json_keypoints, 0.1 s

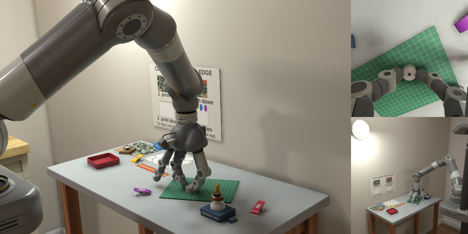R 590 -51 27, 0 0 -100, 0 100 0, 19, tips 0 -23 176, 30 108 170, 0 20 178, -30 95 177. Base. Camera -153 -856 476, 64 73 -23, 74 -67 -6
{"arm": {"points": [590.0, -51.2, 147.0, 590.0, -71.0, 27.0, 590.1, -31.9, 27.0], "thumb": [0.0, -22.6, 175.5], "index": [30.3, 108.1, 170.2], "middle": [0.0, 19.8, 177.6], "ring": [-30.3, 94.7, 176.6]}, "base": [0.0, 0.0, 0.000]}

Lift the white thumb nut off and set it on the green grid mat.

{"arm": {"points": [590.1, -51.6, 145.2, 590.1, -63.6, 25.2, 590.2, -39.0, 25.3], "thumb": [0.0, -17.6, 174.5], "index": [30.3, 107.8, 170.4], "middle": [0.0, 12.8, 175.6], "ring": [-30.3, 94.6, 176.7]}, "base": [-0.1, 0.0, 0.000]}
